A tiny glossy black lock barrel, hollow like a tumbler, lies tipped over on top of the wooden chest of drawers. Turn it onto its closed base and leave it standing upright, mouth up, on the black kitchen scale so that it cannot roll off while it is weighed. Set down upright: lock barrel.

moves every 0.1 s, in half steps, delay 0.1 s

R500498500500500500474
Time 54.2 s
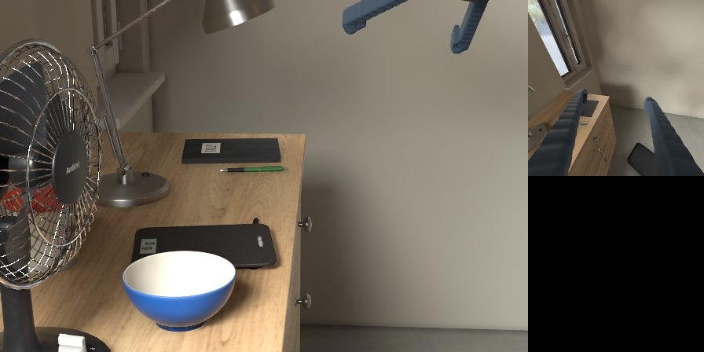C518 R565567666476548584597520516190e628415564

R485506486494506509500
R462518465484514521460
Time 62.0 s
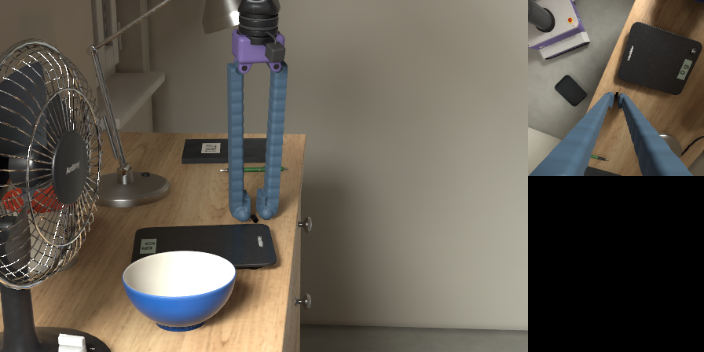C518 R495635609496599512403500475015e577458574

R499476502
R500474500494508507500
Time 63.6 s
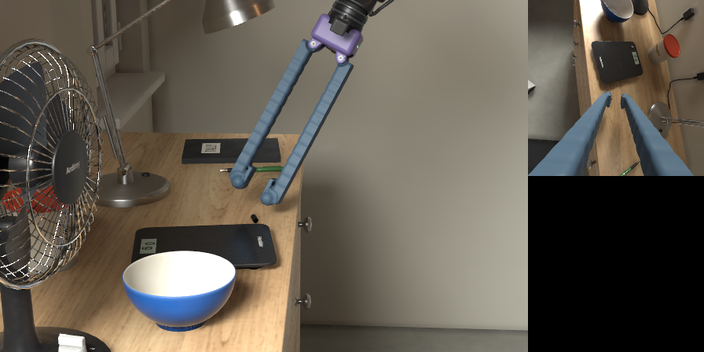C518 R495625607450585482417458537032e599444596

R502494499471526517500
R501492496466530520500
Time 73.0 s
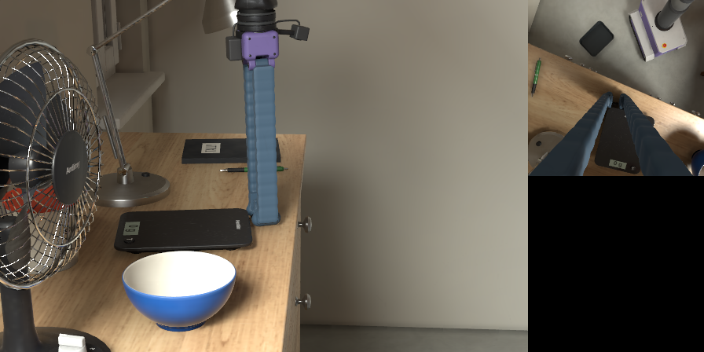C518 R499636606503600500522500402023e576462579

hold
hold
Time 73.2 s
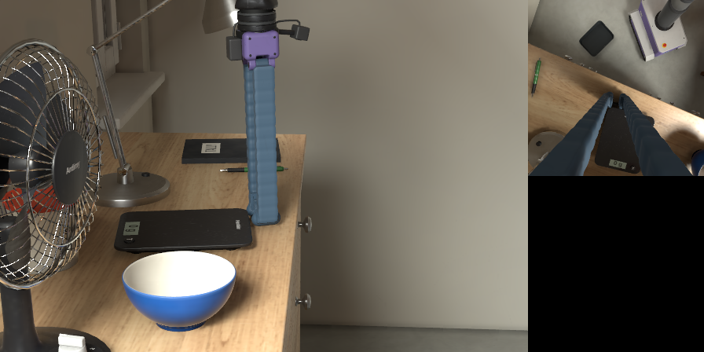C518 R499636606503600500521500402020e576462579

R502500501500500500491
hold
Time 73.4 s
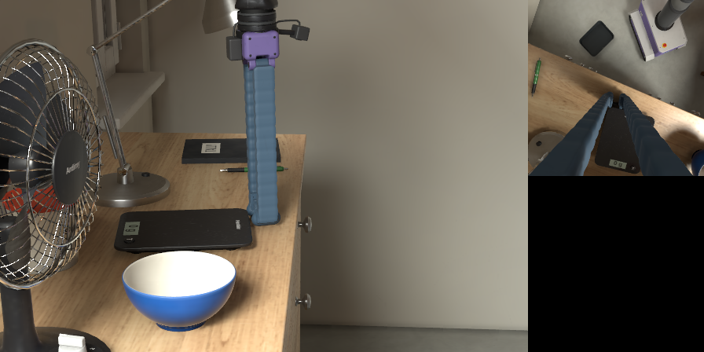C518 R499636606503600500521500402019e576462579

hold
hold
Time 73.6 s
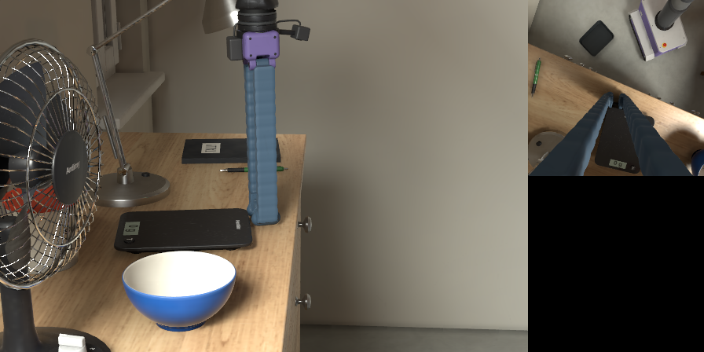C518 R499636606503600500521500402018e576462579

hold
R502500501501500498504
R502498501
hold
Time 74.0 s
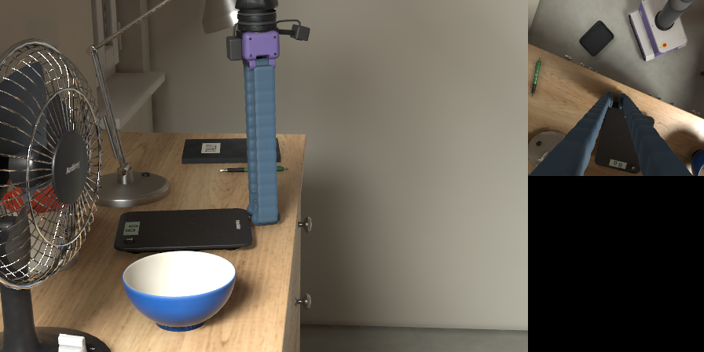C518 R499636606503600500521500402018e576462579

R502494501
R503486503
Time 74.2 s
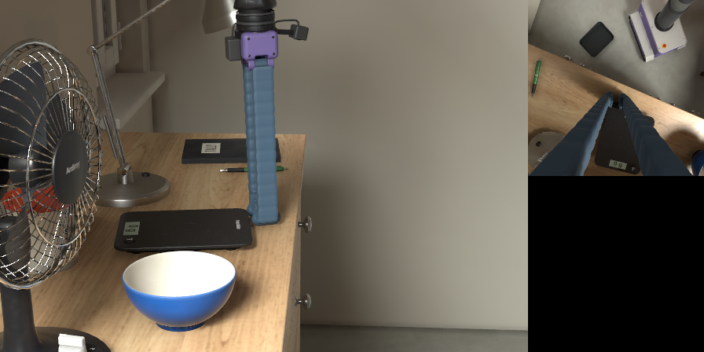C518 R499636606504600501521500402018e576462579

R503486503
R502492501
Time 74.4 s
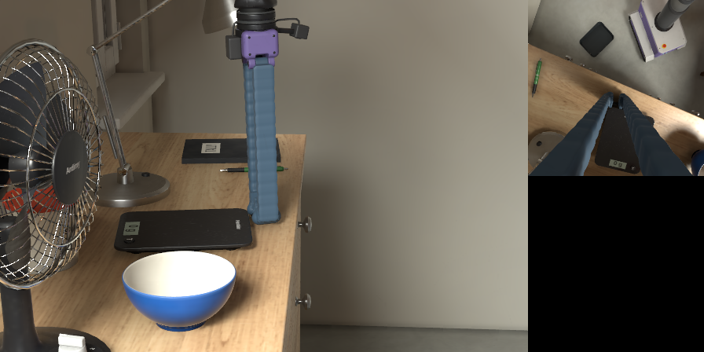C518 R500634607504600501521500402018e577461579

hold
hold
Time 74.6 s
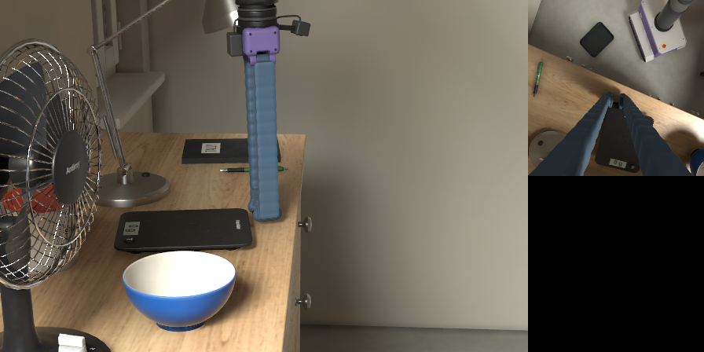C518 R500634607504600501521500402018e577461579

hold
R502484501
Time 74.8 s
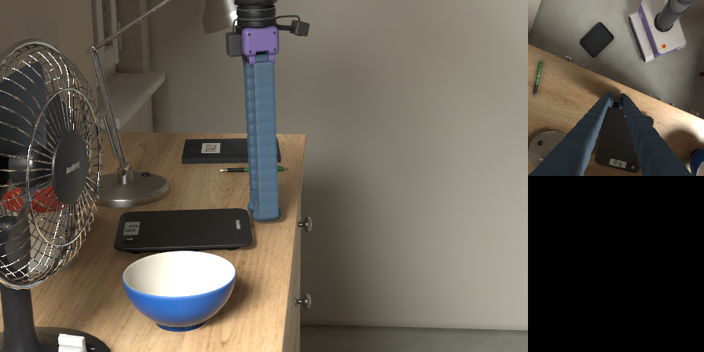C518 R500634607504600501521500402018e577461579

R500472500500502500500
R490464491500514500500
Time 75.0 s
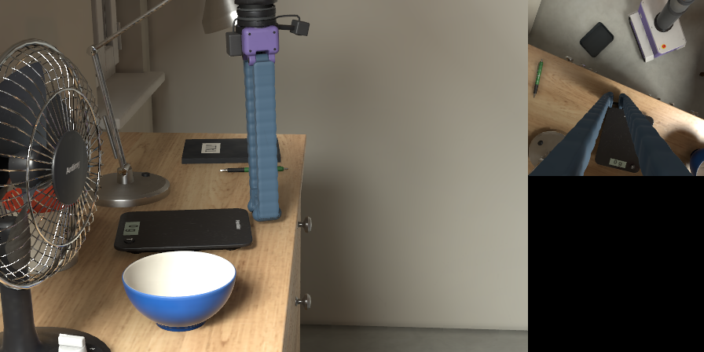C518 R500632607504600501521500402018e578459579

R478466482500530500500
R464474470500548500500
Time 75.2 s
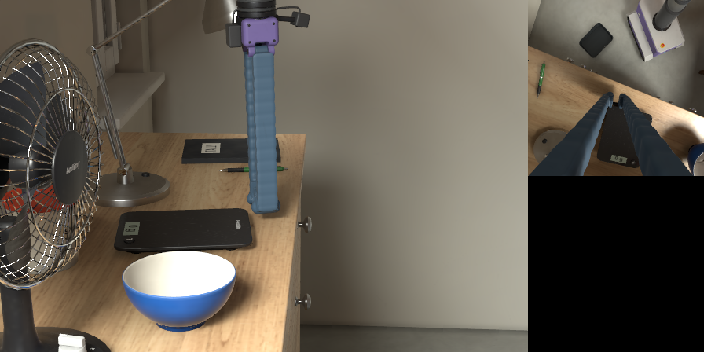C518 R498628605503600500514500401018e578459577

R456484462499560502500
R445492457499564502500
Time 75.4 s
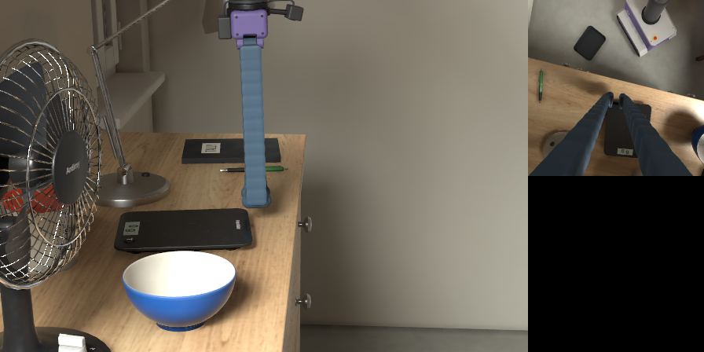C518 R494626602504600500493501400018e576461575

R440494453498566501500
R437498455498568501500
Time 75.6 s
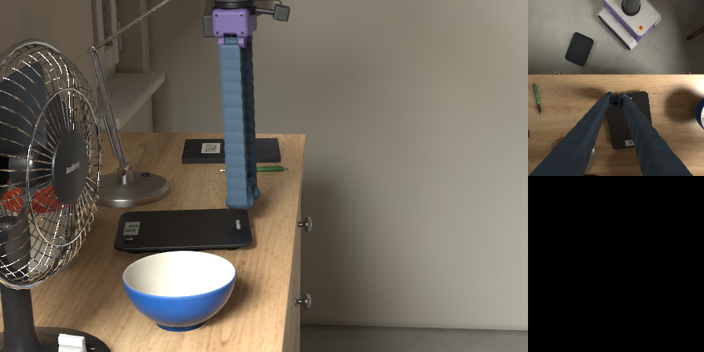C518 R487625597504600500469501405018e572465572

R439500455497568503500
R443502458499568504500
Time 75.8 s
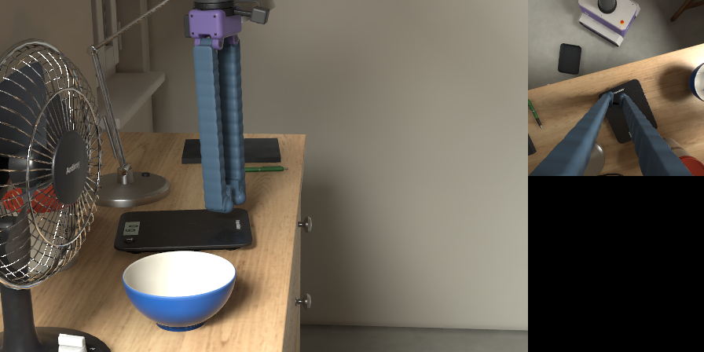C518 R480626592504600499445501416018e569470570

R449506464499566502500
R459510475498562501500
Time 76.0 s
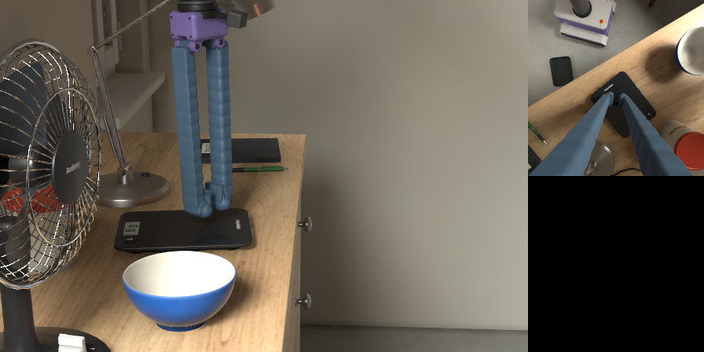C518 R474626587503600498426501433018e565475568

R474514483497554503500
R487514493499534504500
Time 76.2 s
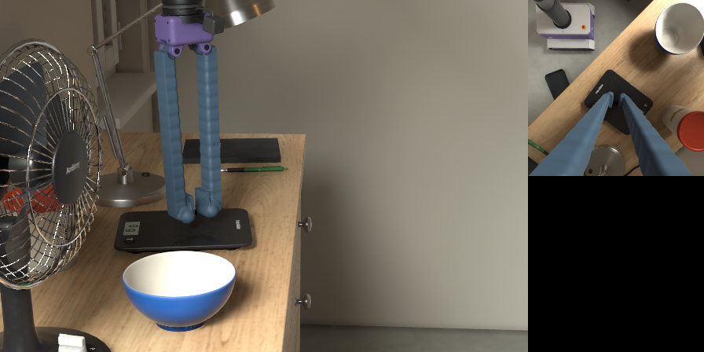C518 R470628585503600497412501452018e564478568

R497510497
R500508500
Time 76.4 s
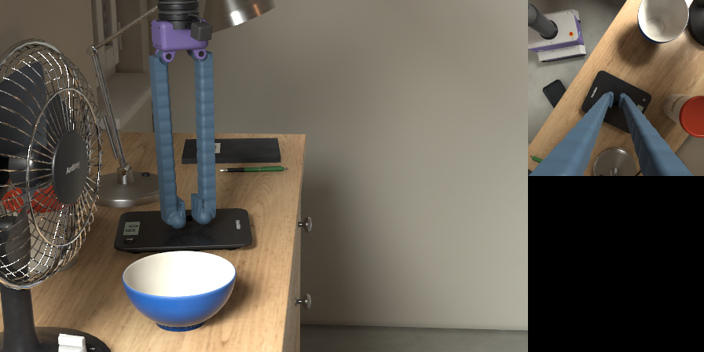C518 R469630584502600497408500461018e563478567

R502506501
hold
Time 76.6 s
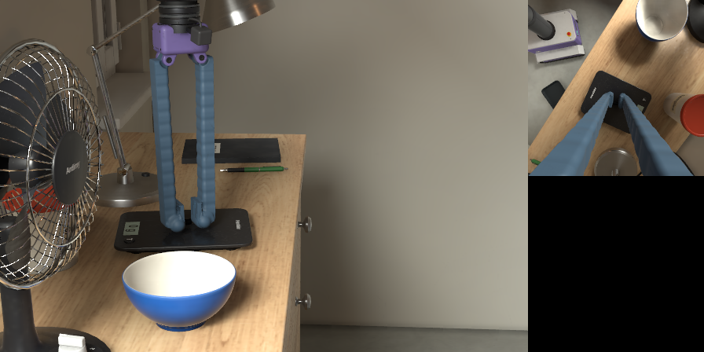C518 R469631584501600497408500461018e563478567

hold
R500498500500500500514
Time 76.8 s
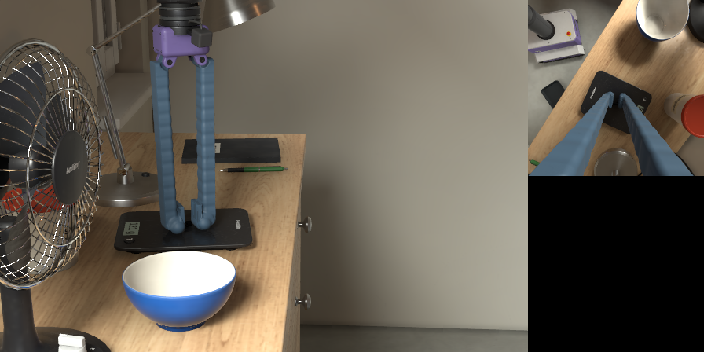C518 R469631584501600497408500461018e563478567

R500498500500500500510
hold
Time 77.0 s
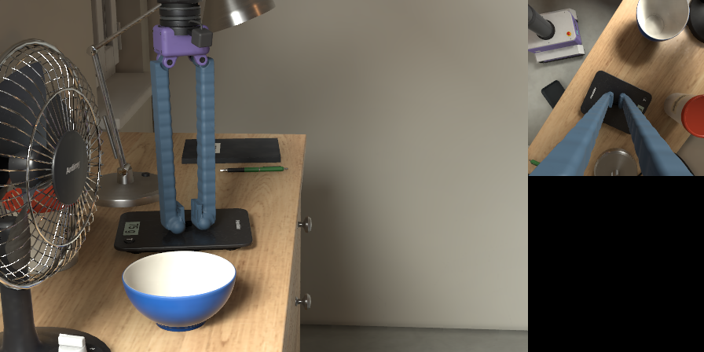C518 R469631584501600497408500461018e563479567

hold
hold
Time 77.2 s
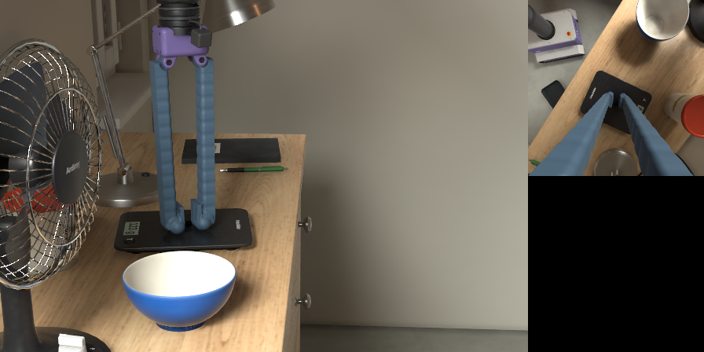C518 R469631584501600497408500461018e563479567

hold
hold
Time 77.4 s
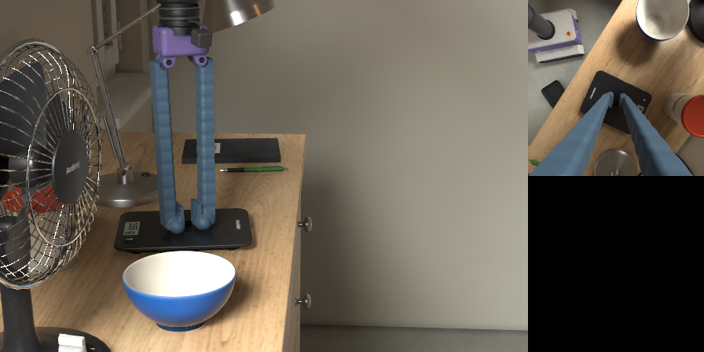C518 R468631584501600497408500461027e563479567

hold
R501498502498500499504
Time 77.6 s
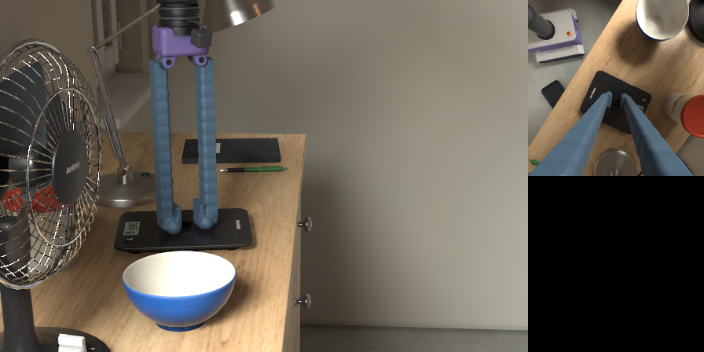C518 R469631584501600497408500461028e563479567

R501494502
R501488502
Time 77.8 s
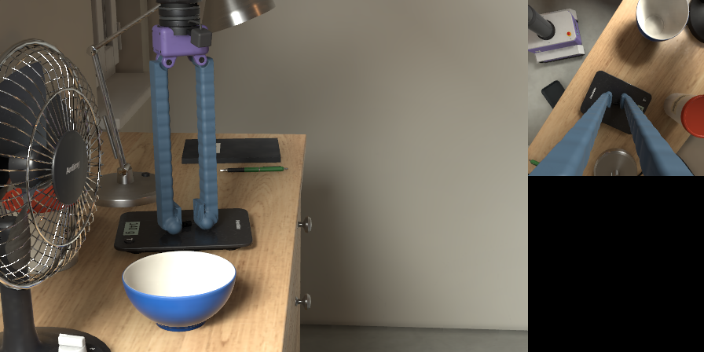C518 R469631584502600496408500461032e563479568

R502478501
R500474500500506500500
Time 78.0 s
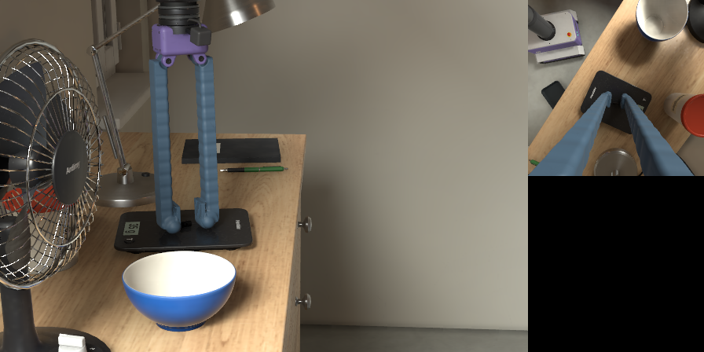C518 R469630584502600496408500461032e564478568

R498478499500534500500
R494482498501564502500
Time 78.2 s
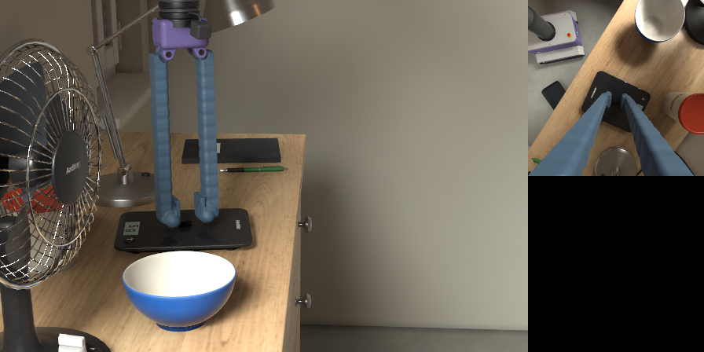C518 R468627584501600496406500466032e564477568

R492486500499576502500
R492490500499580502500
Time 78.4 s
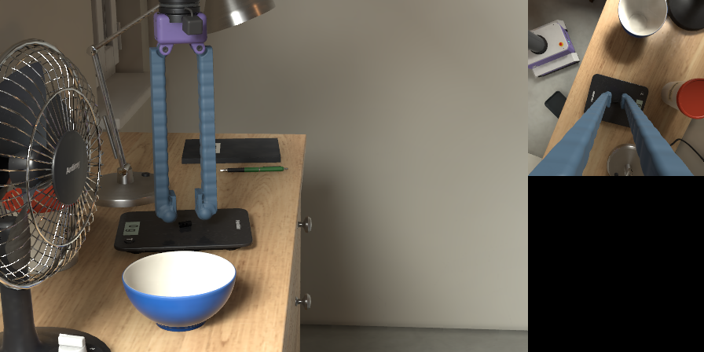C518 R468626584500600497400499493032e565475567

R489494503499580502500
R491492504498580501500
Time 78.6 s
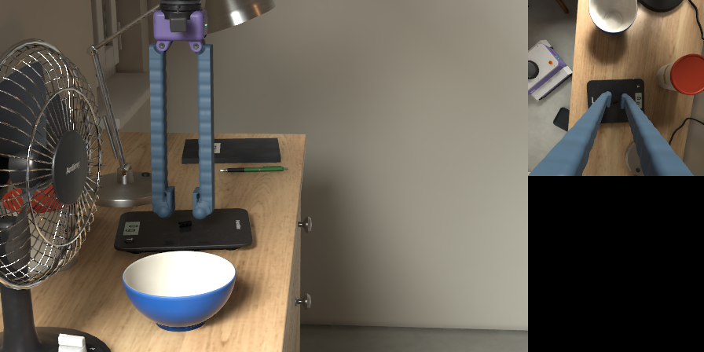C518 R466626584498600497403499523032e565474567

R492492506498580501500
R494496509497582503500
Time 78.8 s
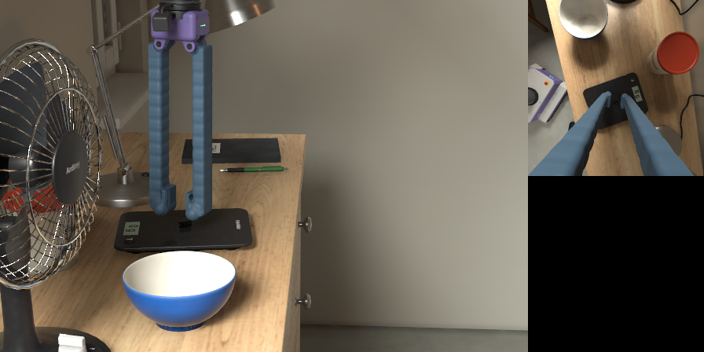C518 R465625585497600497414499551032e565474567

R494496507495580503500
R496496507496568501500
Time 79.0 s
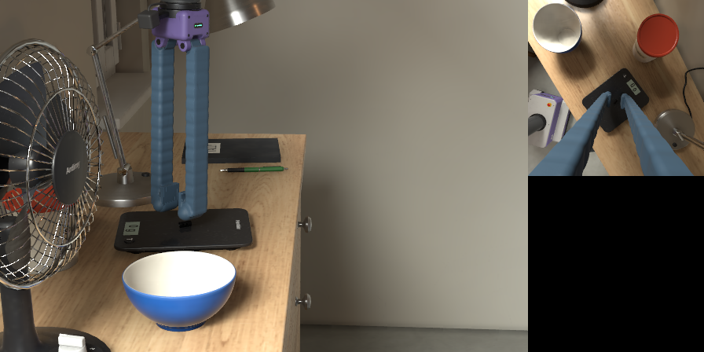C518 R465625585495600497434499575032e566473568

R496498507498554501500
R499498502498534501500
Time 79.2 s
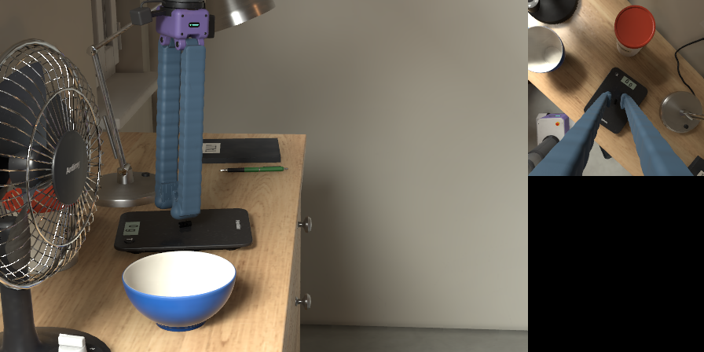C518 R464625586494600497454500589032e566473568

R501496502
hold
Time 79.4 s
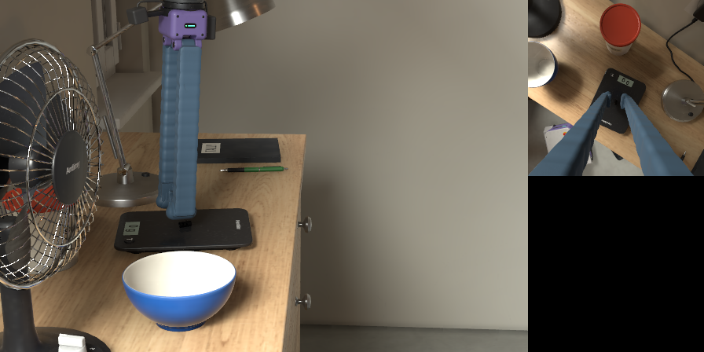C518 R464625586494600497464500593032e567473568

hold
hold
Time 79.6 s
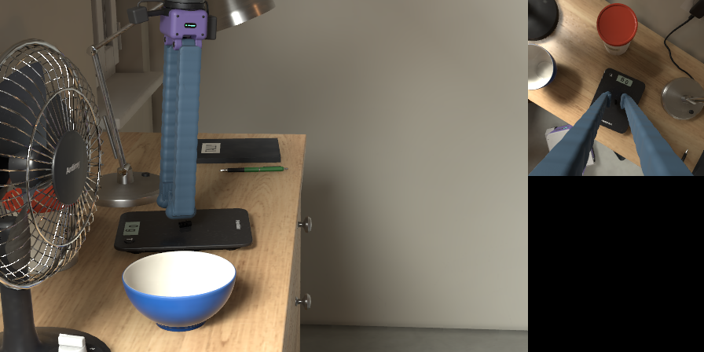C518 R464625586494600497464501593032e567473568

hold
hold
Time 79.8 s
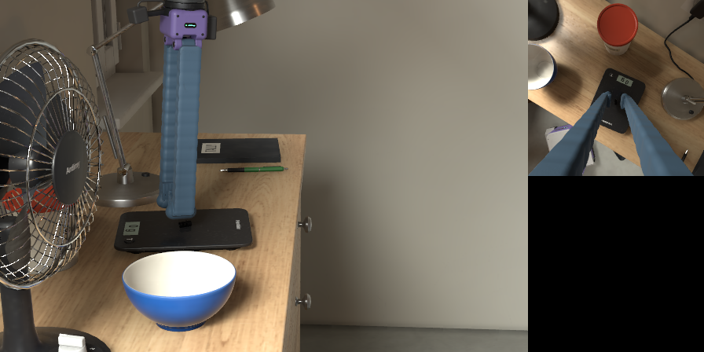C518 R464625586494600497464501593032e567473568

R500498500500500500483
R500508500500498500500
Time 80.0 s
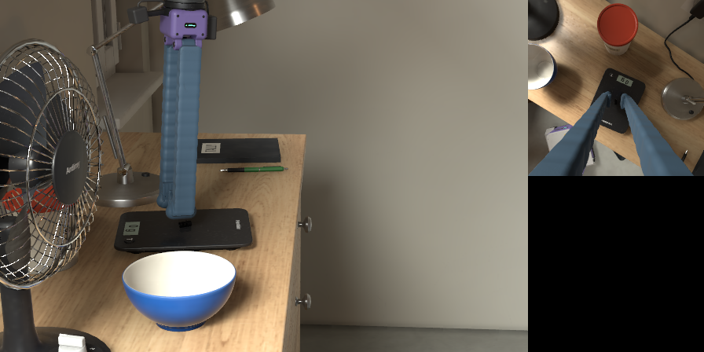C518 R464625586494600497464501593028e566473568

R499520502500496500500
R499524502500496500500
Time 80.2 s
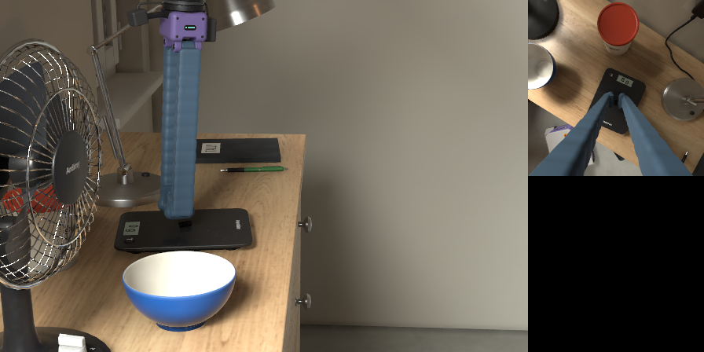C518 R464627586494600497462501593015e566474569

R499520502
R500514500
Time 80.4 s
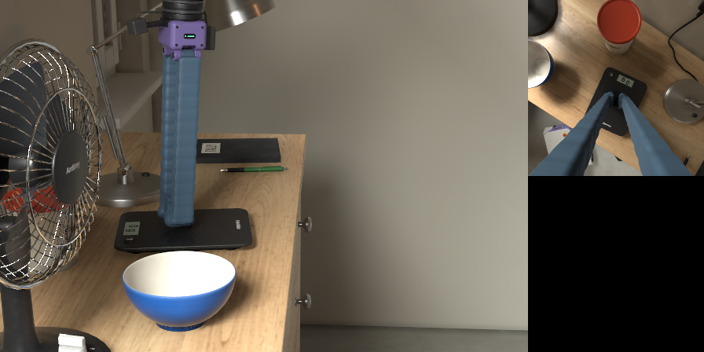C518 R464630586494600497462501592015e565476569

R500510500
hold
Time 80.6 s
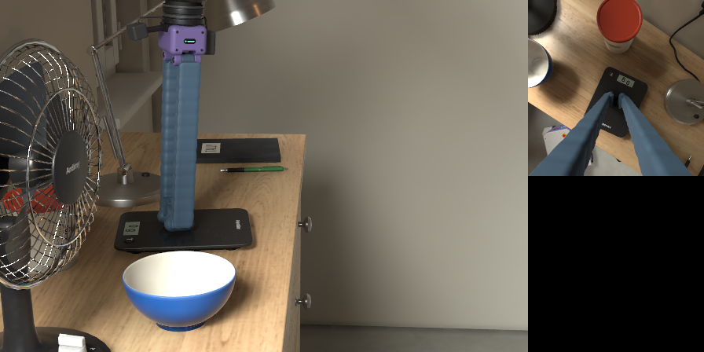C518 R463631586494600497462501592015e565476569

R502502501500500500493
hold
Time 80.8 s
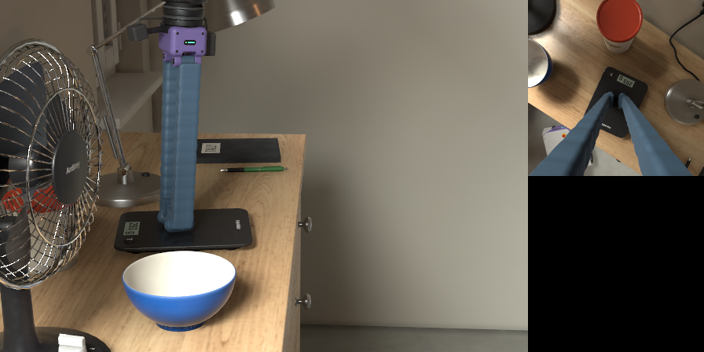C518 R463631586494600497462500592013e565476569

hold
R500502500501500502503
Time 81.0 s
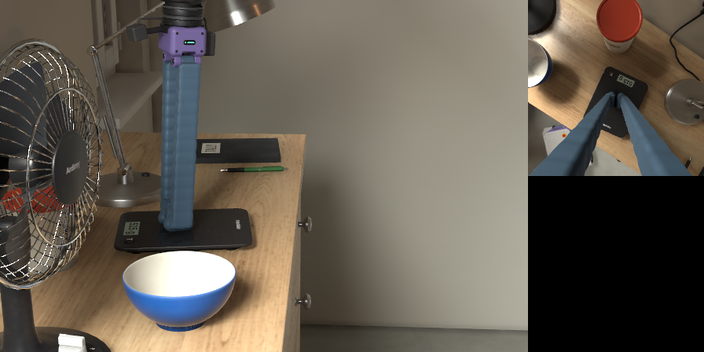C518 R464631586494600497462501592007e564477569

hold
R502502501500500500500
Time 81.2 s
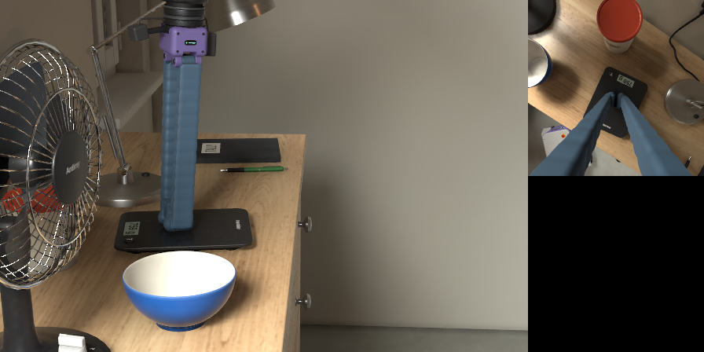C518 R463631586493600498462500592009e565476568

hold
hold
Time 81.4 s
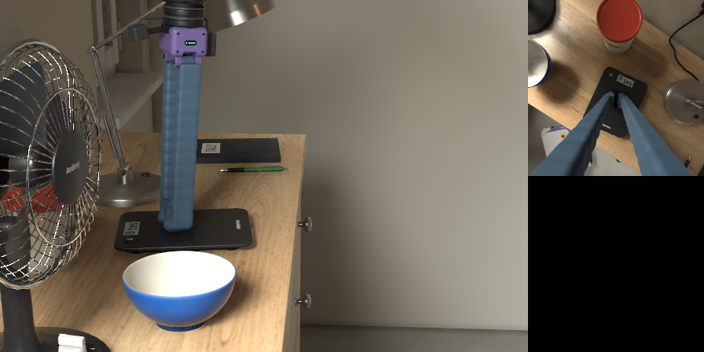C518 R463631586494600497462500592009e565476568

hold
hold
